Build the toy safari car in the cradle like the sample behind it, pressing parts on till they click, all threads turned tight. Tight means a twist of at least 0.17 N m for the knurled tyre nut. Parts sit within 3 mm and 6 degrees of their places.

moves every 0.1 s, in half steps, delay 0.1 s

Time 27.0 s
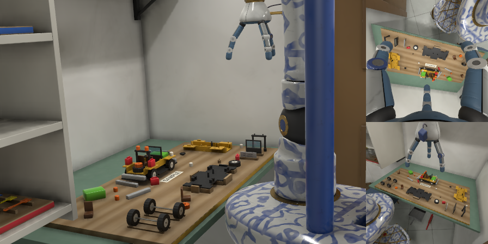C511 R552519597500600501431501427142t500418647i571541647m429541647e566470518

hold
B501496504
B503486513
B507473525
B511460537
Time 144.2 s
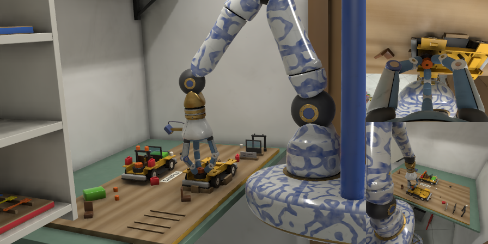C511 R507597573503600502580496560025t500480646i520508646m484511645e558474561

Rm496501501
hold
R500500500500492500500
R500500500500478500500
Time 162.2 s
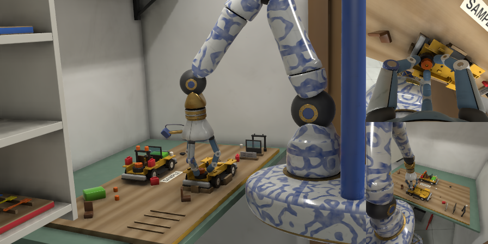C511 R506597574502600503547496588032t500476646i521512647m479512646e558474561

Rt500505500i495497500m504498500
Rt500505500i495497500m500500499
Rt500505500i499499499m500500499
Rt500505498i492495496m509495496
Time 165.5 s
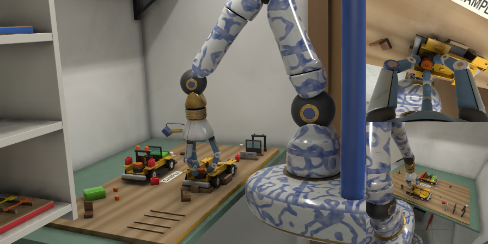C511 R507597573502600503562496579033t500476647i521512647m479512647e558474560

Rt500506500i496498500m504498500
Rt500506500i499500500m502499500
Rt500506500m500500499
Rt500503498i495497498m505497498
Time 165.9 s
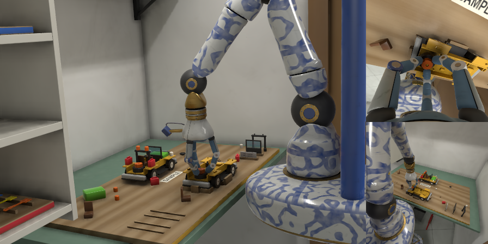C511 R506597573502600503562496579025t500482647i518511647m481511647e559474560

Rt500509495i487492494m513493494
Rt500515492i480488489m520489490
Rt500517491i478487487m522488488
R501502501500504500500
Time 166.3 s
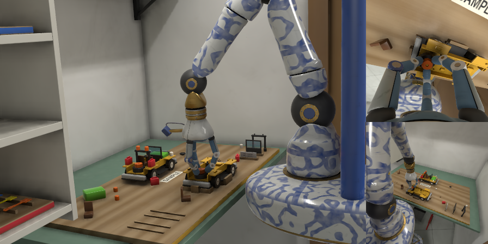C511 R506597573502600503562496579021t500482647i517510647m484509646e558474560

R501500501501534501500
R501500501501564501500m518490489
R499502501501580501500
R499500501501578501500
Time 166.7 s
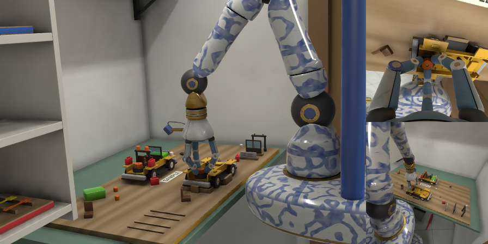C511 R507597573501600503578497562021t500482646i519508647m486510645e559473559

R501500501503552500500
hold
hold
hold
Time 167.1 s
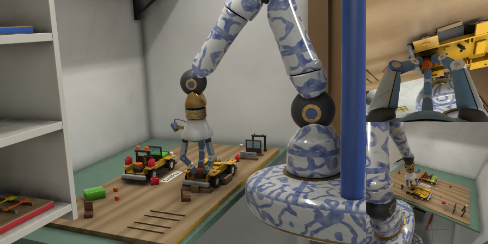C511 R506597573502600504596497529021t500482646i519507647m487510645e558474558

Rt500515493i479492489m514490492
Rt500506496i488497494m506495496
Rt500497499i498503498m496500500
Rt500493500i502505499m492502501
Rt500493501i503506500m491503502
Rt500494501i504504501m492503502
R500500500500492500500t500498501i502501501m494503502
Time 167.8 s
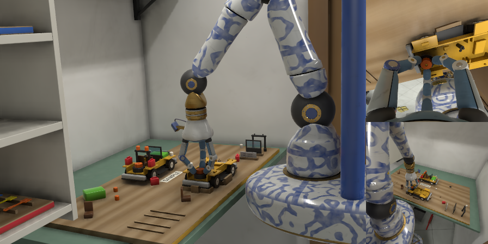C511 R507597574502600504596497529029t500477646i520511646m481511645e558474558

R500500500499478501500t500501500m499501500e502500510
R500500500499456499500
R500500500499436499500m501501500
R499500499499440499500
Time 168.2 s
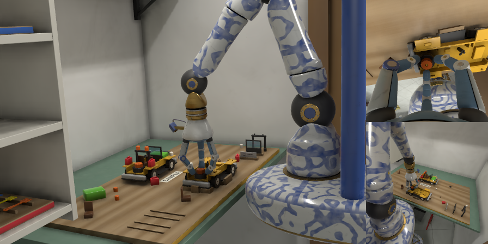C511 R507597574502600504590497544034t500475647i522512647m478512646e558473560

R500500500499468499500
hold
hold
Rt500503500i497499500m502499500
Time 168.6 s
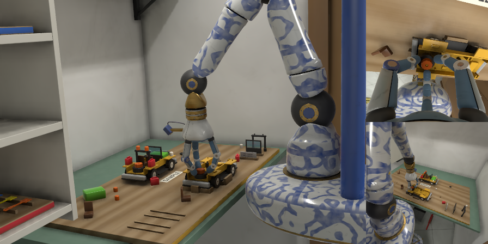C511 R506597574502600504574496567034t500476647i522512647m478513646e558473560

Rt500505500i495498500m504497500
Rt500505500i495498500
Rt500505500i495497500m504497500
Rt500506500i495497500m501500500
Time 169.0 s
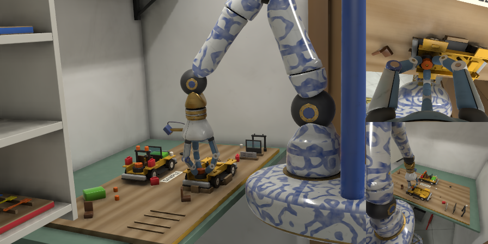C511 R506597574502600503574497567026t500480647i518511647m481511647e558473560

Rt500501500i499499500m501499500
Rt500506497i492495496m509495496
Rt500512493i484490490m516490491
R501502501500506500500t500516491i479487486m522487487
R500502500501534501500
R500502500503564503500
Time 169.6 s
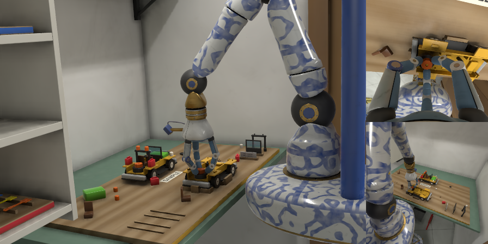C511 R506597574502600503575497566024t500481647i517510647m481510647e559473560

R500502500503582503500
R501502501500580503500m519485488
R501500501500552503500
R501500501
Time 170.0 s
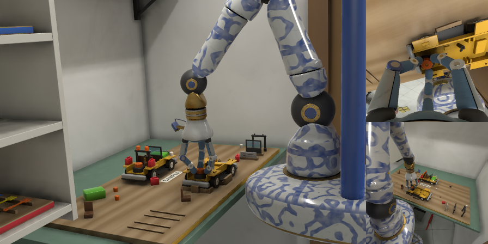C511 R506597573501600504598498521024t500481646i520505647m485514647e558473559

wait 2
Rt500515493i478492488m516487489
Rt500507497i487497494m508492495
Rt500498500i498503499m498497499
Rt500495500i502505499m494500500
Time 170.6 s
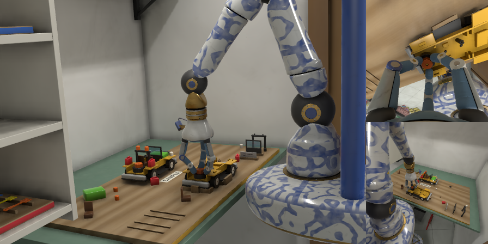C511 R506597573501600504599498514025t500481646i521504647m486515646e558473559

Rt500494500i502506500m493499500
R500500500500502500500t500494501i502507501m494499501
Rt500497501i500504501
Rt500500501
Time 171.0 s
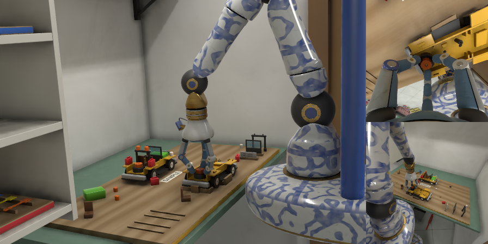C511 R507597574501600504599498512033t500475646i522510646m480513646e558473559

R500500500500492500500t500501500
R500500500500476500500
R500500500501456499500
R500500500500436497500
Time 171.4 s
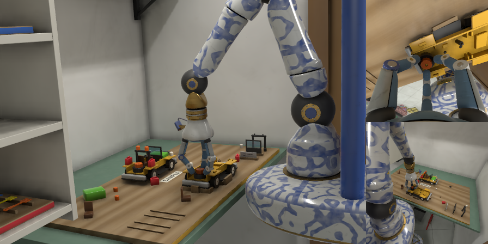C511 R507597574501600504598498520033t500475647i522512647m479511647e558473559

R500500500499442499500
R501500501499468499500
hold
Rm499502501
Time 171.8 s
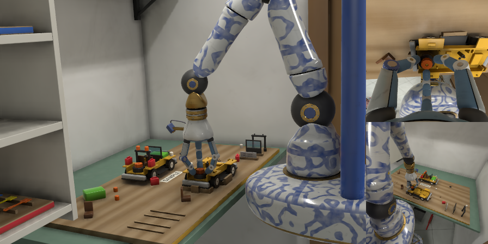C511 R507597574501600504585497553033t500475647i522512647m479511646e559473559

hold
Rt500506500i495497500m505499500
R500502500
Rt500506500i495497500m505498500
Rt500506500i495497500m505497500
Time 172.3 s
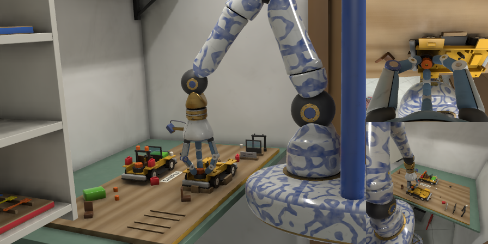C511 R507597574501600504585497553027t500479647i519510647m482511647e559473559

Rt500509496i488494494m511493494
Rt500526484i467481475m532481476
Rt500540469i454474450m545474451
Rt500544463i452472441m548472442
R500502500500518500500
R500502500500550503500
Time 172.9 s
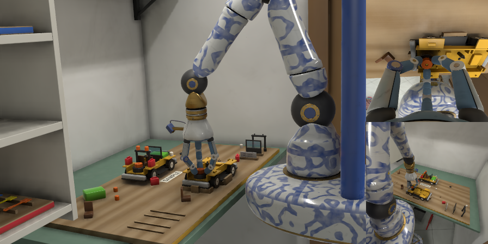C511 R506597574501600504584497553024t500481647i517510648m482510647e559473559

R500502500500558503500
R500502503501534501500i450474440
R500502503500512500500
hold
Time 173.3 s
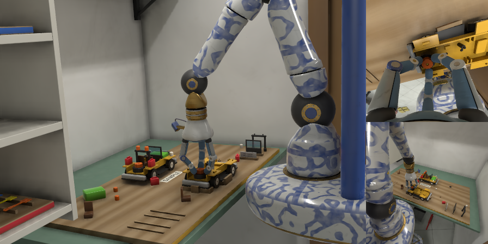C511 R506597573501600504596498527025t500481646i521506648m486514647e558473558

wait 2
Rt500540468i450476447m543470449
Rt500525484i464484473m529479475
Rt500503497i489498494m505493495
Rt500495501i501504499m494499500
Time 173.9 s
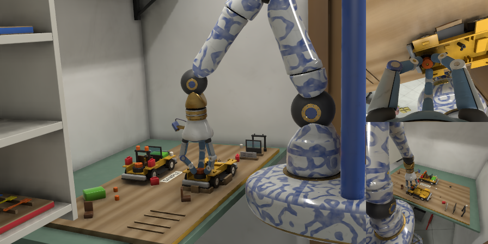C511 R506597573501600504596498526025t500481646i521506648m486514647e558473558

Rt500494501i501505499m493499500
Rt500494501i502506500m493499500
Rt500495501i501504500m496499500
hold
